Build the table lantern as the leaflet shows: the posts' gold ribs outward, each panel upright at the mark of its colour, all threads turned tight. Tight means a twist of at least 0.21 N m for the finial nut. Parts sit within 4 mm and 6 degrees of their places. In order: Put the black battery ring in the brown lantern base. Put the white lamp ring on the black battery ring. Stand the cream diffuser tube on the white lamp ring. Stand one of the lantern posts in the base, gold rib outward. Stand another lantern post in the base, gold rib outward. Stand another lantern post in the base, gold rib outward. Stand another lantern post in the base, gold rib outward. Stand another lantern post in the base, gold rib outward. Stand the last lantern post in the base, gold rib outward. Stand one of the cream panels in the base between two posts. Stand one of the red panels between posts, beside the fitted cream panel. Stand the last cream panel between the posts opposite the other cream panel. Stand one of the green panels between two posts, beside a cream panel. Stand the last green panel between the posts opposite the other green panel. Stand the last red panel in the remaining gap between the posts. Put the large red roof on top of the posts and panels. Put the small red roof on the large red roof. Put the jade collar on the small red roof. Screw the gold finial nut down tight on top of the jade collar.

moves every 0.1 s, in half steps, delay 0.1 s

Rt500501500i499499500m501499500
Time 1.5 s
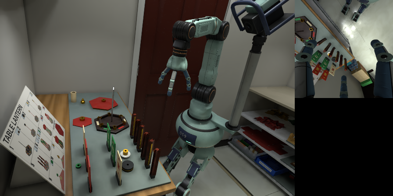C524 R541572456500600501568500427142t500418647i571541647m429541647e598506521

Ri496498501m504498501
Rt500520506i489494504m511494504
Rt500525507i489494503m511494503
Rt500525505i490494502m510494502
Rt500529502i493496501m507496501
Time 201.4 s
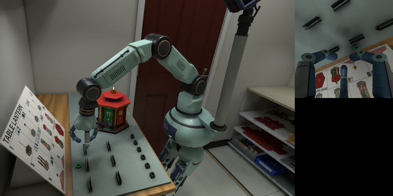C524 R451634413493600499445495417032t500475633i521512632m480512632e515529462

R489554448500466504500
R492546460499474503500
R495540477498484501500
R497528492498494501500
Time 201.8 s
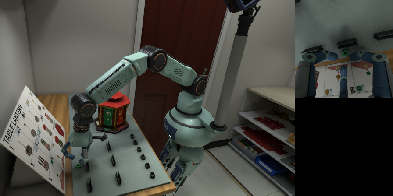C524 R449645403493600497466495406032t500476633i521512632m479512632e512542455

R501520497
R499510498
R500504500
hold
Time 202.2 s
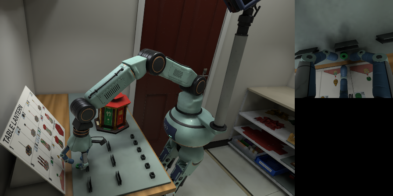C524 R448649402492600497467494406032t500476633i521512632m479512632e511545454

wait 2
R500506500
R500510500
R500512500
R500510500
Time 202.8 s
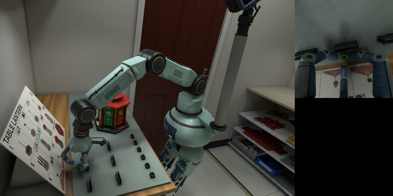C524 R448650402492600497467494406032t500476633i521512632m479512632e511545454

R500510500501498502500
R500510500
R500512500500500500500
R500510500
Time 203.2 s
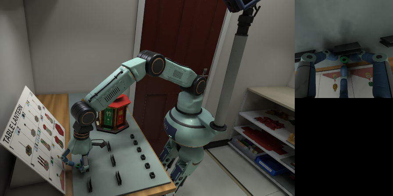C524 R448652402492600497468495405032t500476633i521512632m479512632e511547453

R499508498
R500500500
hold
hold
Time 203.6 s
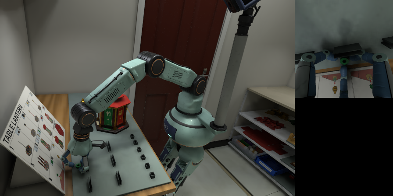C524 R448653402492600497468495405032t500476632i521512632m479512632e510547453

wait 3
Rt500504500i496498500m504498500
hold
Rt500504500i496497500m504498500
Rt500503500i496497500m504498500
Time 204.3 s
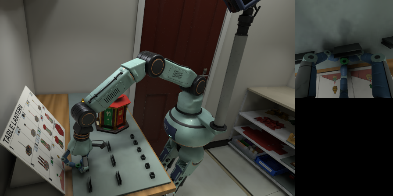C524 R448653402492600497468495405025t500479632i518511632m482510632e510547453

Rt500503500i496497500m504498500
Rt500503500i496498500m504498500
Rt500504500i500501500m499500500
Rt500499500i499500500m501500500
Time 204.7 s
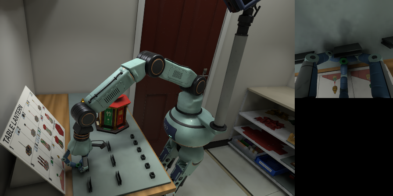C524 R448653402492600497468494405019t500482633i515508633m485509633e510547453

Rt500501499i496498498m504498498
Rt500502498i493496496m507496496
R500494500t500505497i492495495m508495495
R501478502
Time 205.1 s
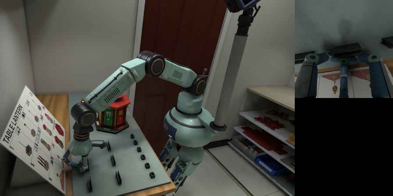C524 R448653402492600497468495405017t500483632i514507632m486508632e510547453

R504458510500496500500
R507440533500484500500m507497496
R512430556500474500500
R515428573500468500500
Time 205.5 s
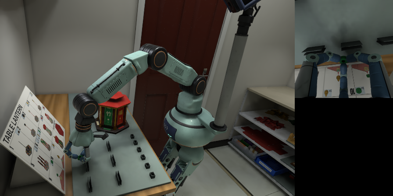C524 R449643407492600496476494403016t500483632i514507632m486507632e512540456

R517430579502466499500
R518430581502464499500
R518430581502464499500
R519432583502462499500
